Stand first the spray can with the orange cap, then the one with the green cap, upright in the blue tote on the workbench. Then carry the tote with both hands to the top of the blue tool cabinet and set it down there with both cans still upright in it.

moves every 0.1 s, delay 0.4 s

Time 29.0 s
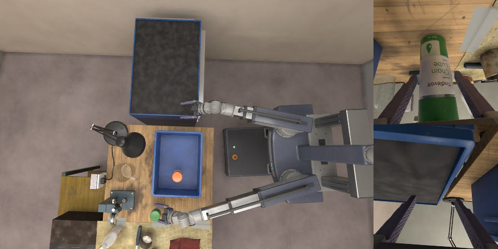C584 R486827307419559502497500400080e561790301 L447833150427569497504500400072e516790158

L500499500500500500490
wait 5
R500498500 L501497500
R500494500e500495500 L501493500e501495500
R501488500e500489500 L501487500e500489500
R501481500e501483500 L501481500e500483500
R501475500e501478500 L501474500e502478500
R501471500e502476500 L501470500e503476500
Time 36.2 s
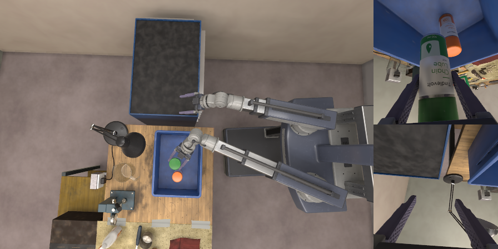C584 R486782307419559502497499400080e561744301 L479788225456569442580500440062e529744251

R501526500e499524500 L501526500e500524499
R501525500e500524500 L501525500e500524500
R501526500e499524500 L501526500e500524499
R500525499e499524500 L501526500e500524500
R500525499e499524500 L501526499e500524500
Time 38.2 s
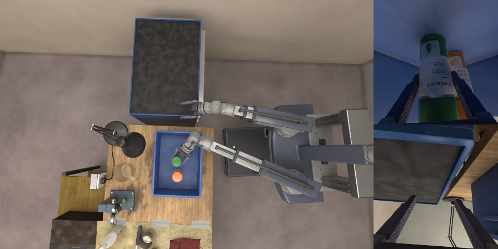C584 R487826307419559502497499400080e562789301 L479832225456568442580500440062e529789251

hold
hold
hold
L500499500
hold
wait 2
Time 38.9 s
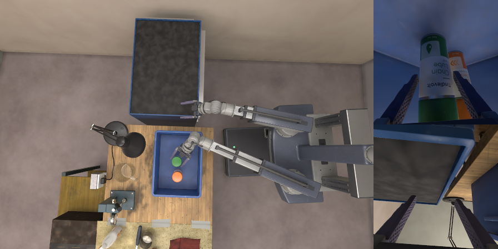C584 R486826307419559502497499400080e561789301 L479832225456569442580500440076e529789251

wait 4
R500498499 L500498500
R500494499e500495500 L500494500e500495501
R500486499e500487500 L501486500e500487501
R501477500e501480500 L501477499e500480501
R501470500e502476500 L501471499e501476502
R501468500e503476500 L500469500e501476503
R500470499e502476500 L500470500e501476502
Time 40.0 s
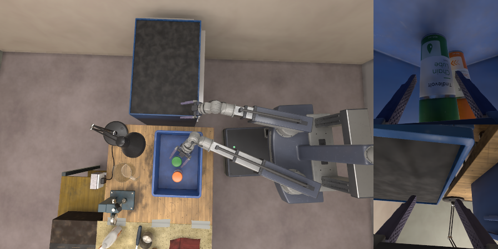C584 R486826307419559502497499400080e561789301 L478832225456569442580500440080e529789251

R500472499e501476500 L500472500e500476501
R500474499e499476500 L501474499e500476500
R500479500e498477500 L501479499e498477498
R500488500e498486500 L500488499e498486499
hold
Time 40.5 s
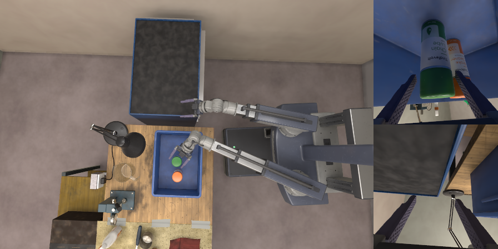C584 R486813307418557502497499400080e562777301 L479820225456568441580500440080e529777252

R501500499 L500500500
hold
hold
hold
R498498496 L497492495497500502500
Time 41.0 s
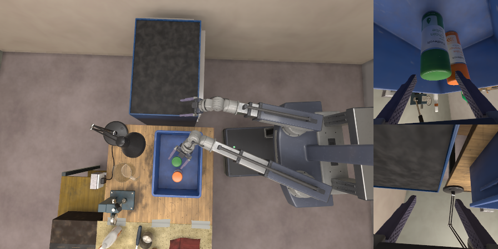C584 R486806307419559502497499400080e561768301 L479812225456569442580500440080e529768251

R494497490500500501500 L493485489493501505500
R487496479500500502500 L487478480491503508500
R482495469500500502500 L484476473490506509500
R479496461 L483482469493511506500
R479497459 L485491470497515503500
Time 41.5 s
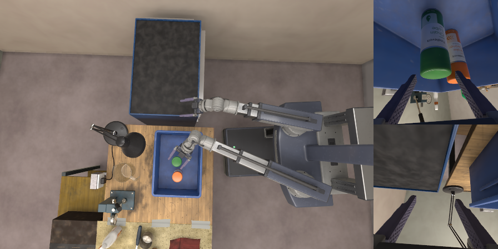C584 R486806306419559502497500400080e561769301 L478810224455566440580500440080e529769252

R482498464 L488496470499517501500
R486498472 L490498471500519500500
R490498479500500500500 L491499471500519500500
R492498483 L492499472500519500500
R494499486 L492499473500519500500
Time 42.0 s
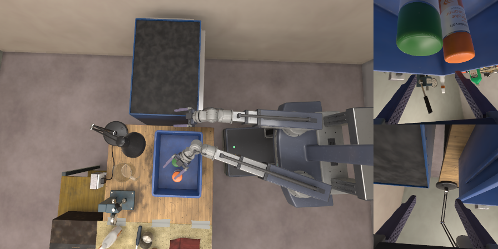C584 R476804290418557502497500400080e554769289 L470803211439555443569501427080e531769241

R495499488 L492499473500519500500
R495499489 L493499473500519500500
R495499488 L494499474500518500500
R495499488 L496499474500518500500
R497501489500500499500 L498499475500518500500
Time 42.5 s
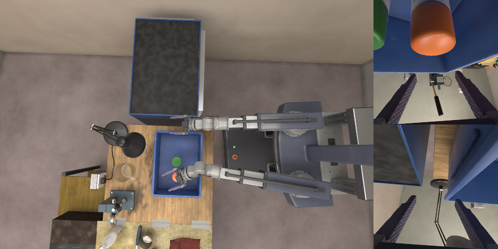C584 R472804281418557503497500400080e548769280 L465803197424555465541500409080e538769217

R502508490500500495500 L505504477500517497500
R509516490500500490500 L512511481500515493500
R515520492500500487500 L519519487500511488500
R518521495499500487500 L523524493500507485500
R518518498499500488500 L523524497500504485500
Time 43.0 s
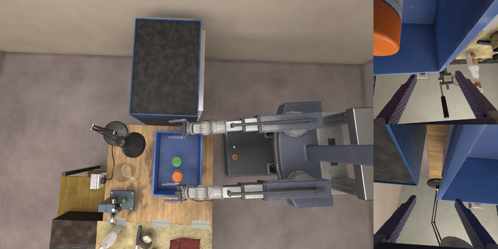C584 R469805275418558503497500400080e546769276 L463803183417555491511500401080e540769193

R514514499500500490500 L520519499499502487500
R510509500500500493500 L514513499499500490500
R506505500500500495500 L509509500500500493500
R503502500 L504504500
L502501500
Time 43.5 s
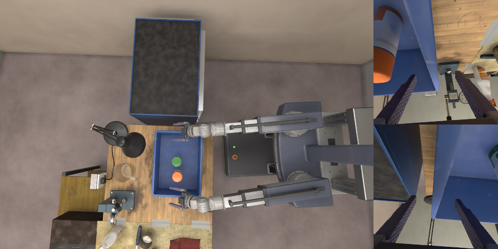C584 R476814272431573502497500400080e544769273 L472813178430571503497500400080e541769181

hold
hold
hold
hold
R501499501
hold
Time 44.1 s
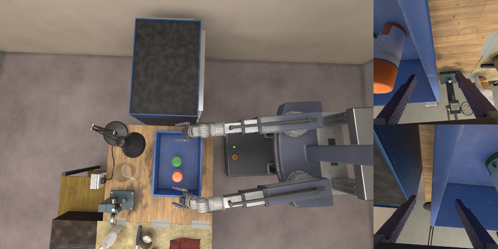C584 R478817272436577502496500400080e544768273 L476817178436577502497500400080e541768180

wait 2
R500499501500500500460 L500499500500500500460
R500499501500500500460 L500499500500500500460
R500499500500500500460 L501499500500500500460
R501499500
hold
R501499500500500500460 L500499500500500500460
R500499500500500500460 L500499500500500500460
R500499500500500500460 L500499500500500500460
R500499500500500500460 L501499500500500500460
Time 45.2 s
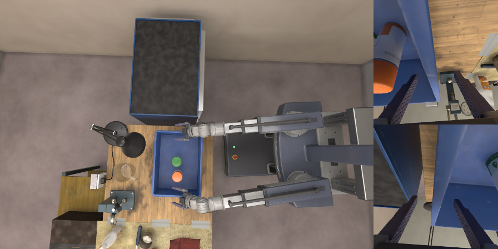C584 R479817272436577502496500400070e544768273 L476817178436577502497500400071e541768180

R501499500500500500466 L501499501500500500460
hold
L500499500
hold
L500499499
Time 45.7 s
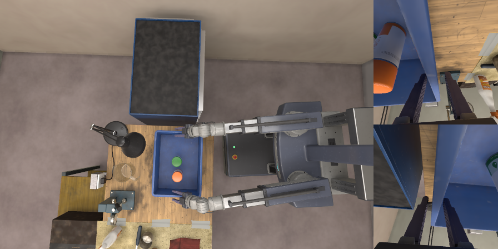C584 R479817272436577502496500400025e544768273 L476817178436577502497500400032e541768180

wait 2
R500497500 L500497499
R500491500e501493500 L500492499e500493501
R501483500e500485500 L500483499e500485501
R502473501e503479500 L502473500e503479501
R503465501e506476500 L504465500e507476501
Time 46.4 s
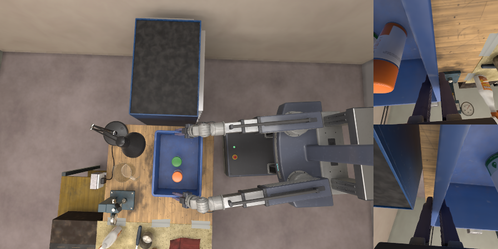C584 R479817272436577502497499400013e544768273 L476817178436577503497501400012e541768180

R503465501e506475500 L504465500499499500500e507475502
R503467501500500499500e505476500 L503466500e505476501
R502469501e502476500 L502468500e502476501
R502470501e501476500 L502469500e501476501
R502472501e500476499 L502472499e500476501
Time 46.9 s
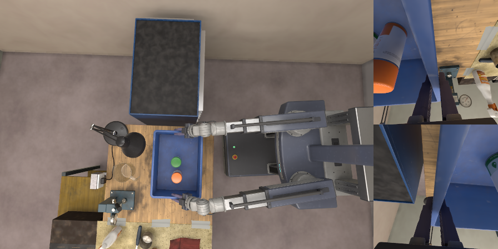C584 R478807272434575502497499400013e544761273 L475807178434575503496501400012e541761180

R502477500e497477499 L502477499e497477501
R502486500501500498500e496486499 L502485499e496486501
Re499496499 Le498496501
R503499501
hold
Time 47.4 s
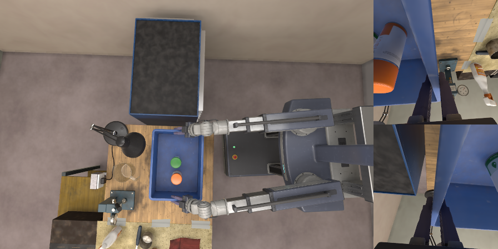C584 R478795272435576501497499400013e545748273 L475795178435576503497501400012e542748180

hold
hold
R502498507 L501497506
R500498515 L500497514
R499498526 L499498525
R498498534 L498498533
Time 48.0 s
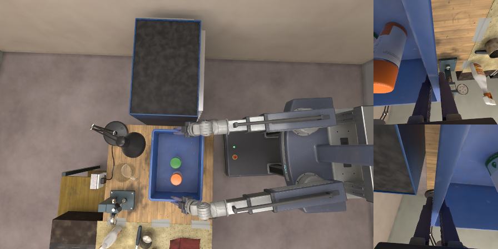C584 R478793272436577501497499400013e544744273 L475793178436577503497501400012e541744180

R498498544 L497498543
R496498551 L496498550
R496498555 L495498554
R496498555 L495498554
R496498555 L495498554
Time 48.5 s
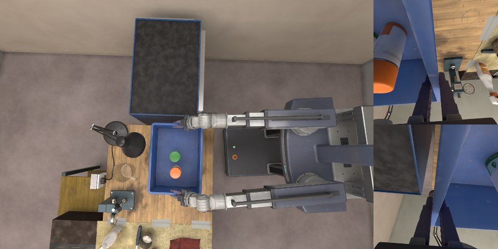C584 R477792283436577501497499400013e543744280 L474793189436577503497501400012e540744188

R496498554 L495498553
R495498555 L495498554
R495498556 L495498554
R495498555 L495498554
R496498554 L495498553
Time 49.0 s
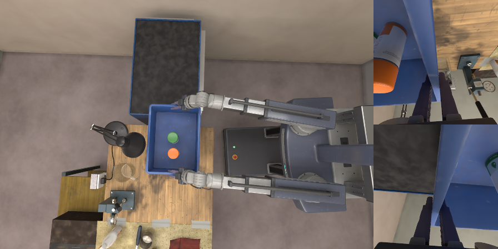C584 R473793310436577501497499400013e539744302 L471793216436577502497501400012e536744209

R496498555 L495498553
R496498554 L496498553
R496498554 L496498553
R496498554 L495498553
R496497554 L495497552
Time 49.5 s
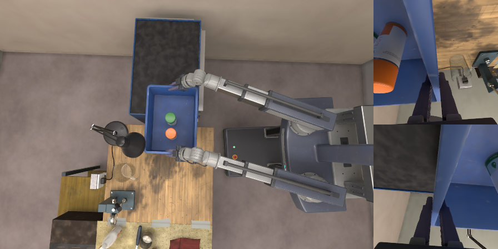C584 R470793338436577501497499400013e534744325 L467793244436577502497501400012e532744233

R496497554 L495497552
R496498554502501500500 L495498552
R496498553 L495498552
R496497553 L495497552
R496497553 L496497552
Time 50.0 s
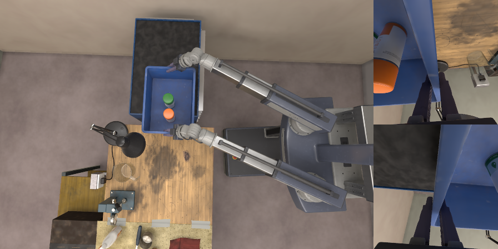C584 R466793365436577501497499400013e529744349 L463793272436577502497501400012e527744257

R496497553 L495497552
R495497552 L495497551
R496497547 L496497545
R497497540 L497497538
R499496531 L498497530
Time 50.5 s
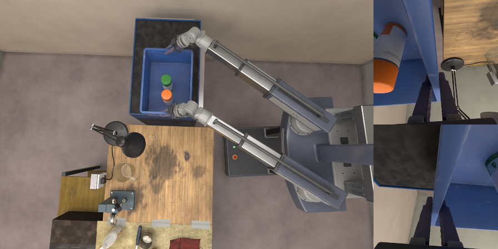C584 R463793393436577501497499400013e524744374 L460793299436577502497501400012e522744281

R500496523 L500497522
R501496515 L501496514
R501496509 L501496508
R502496504
hold
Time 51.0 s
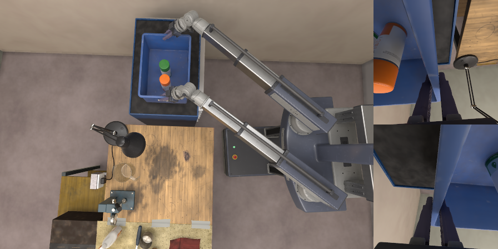C584 R460793414436577501497499400013e520744395 L457793321436577503497501400012e518744302

L503497498
hold
hold
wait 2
R503496498 L504496497
hold
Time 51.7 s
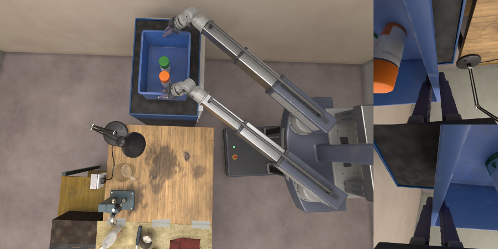C584 R460793418436577501497499400013e519744400 L457793324436577503497501400012e517744306

R504496498
hold
L502497498
hold
R502498499e501504500 L503499498498499501500e502504502
R502504499e501511500 L503505498e502511502
R502513499e500517500 L503513498e501517502
R502519499e500522500 L502519498e500522501
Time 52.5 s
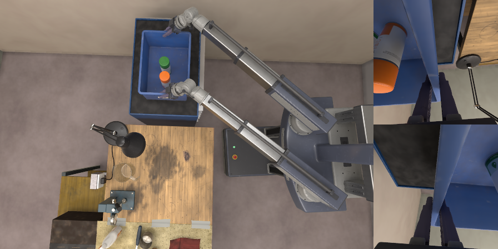C584 R460793418436577501497499400013e520744399 L457793324436577503496501400012e517744306

R502519499e501524500 L502519498e501524501
R503512499e501517500 L502512498e501517501
Re500508500 Le499508501
hold
hold
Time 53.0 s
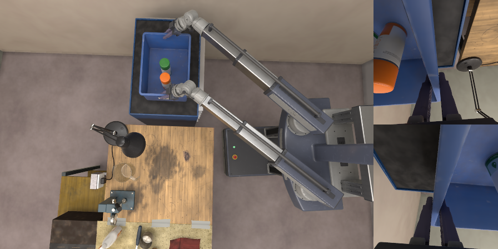C584 R460800418436577501497499400013e519750399 L457800324436577503497501400012e517750306

hold
R500501499501500500540 L501501498499500500540
R500501499501500500540 L501501498499500500540
R500501500501500499540 L501501498499499500540
R499499500501500500540 L499499500499500500540
R500497499500500500540 L501498500500500500540
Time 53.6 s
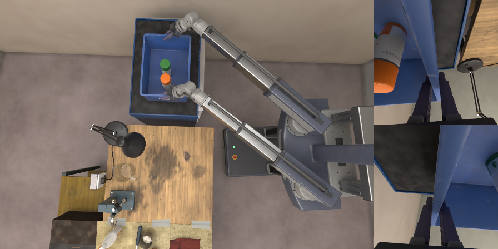C584 R461802417435576502497499400013e520754399 L457802324435576503496501400012e517754306

R501496498500500500540 L501497499500500500540
R501497498500500500538 L501498498500500500535
hold
hold
hold
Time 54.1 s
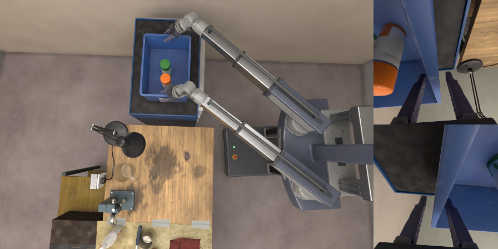C584 R460803418436577502497500400042e519754399 L457802324436577502496500400045e517754306

hold
hold
hold
hold
hold
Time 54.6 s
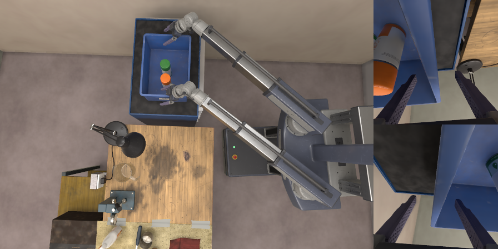C584 R460802418436577502497500400080e519754399 L457802324436577502496500400080e517754306

hold
R500498499 L500498500
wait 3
R501496499 L501497499
R501491499e501495500 L500492499e500495500
R501484499e501487500 L500484499e500487500
R501475499e501480500 L501476499e502480500
R501469499e503476500 L501470499e504476500
R501466499e504476500 L501467499e505476500
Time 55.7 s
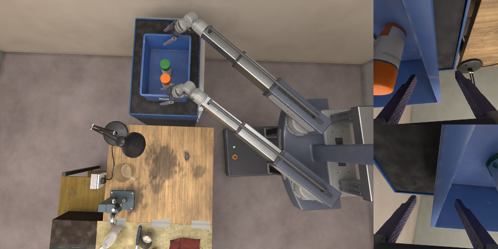C584 R460802418436577502497500400080e519754399 L457802324436577502496500400080e517754307

R500468499e503476500 L501468499e503476500
R500469499e502476500 L501469499e502476500
R500470499e501476500 L500471499e501476500
R501471499e501477500 L501471499500500498500e500477500
R501474499e499476500 L501475498e499476500
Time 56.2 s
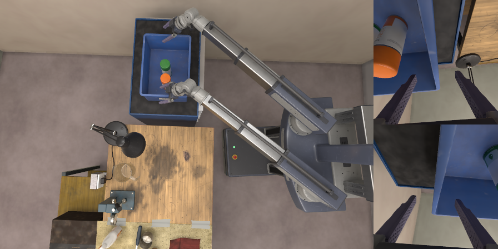C584 R460792418435576502497500400080e520744399 L457792324435576502496500400080e518744307

R501481499e497480500 L501481499e497480500
R500490499500500499500
hold
R501499499
hold
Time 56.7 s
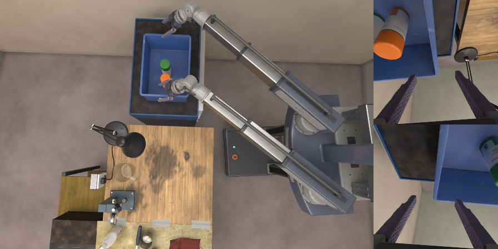C584 R460779418435576502497500400080e520731399 L457779324435576502496500400080e518731307

hold
hold
hold
hold
hold
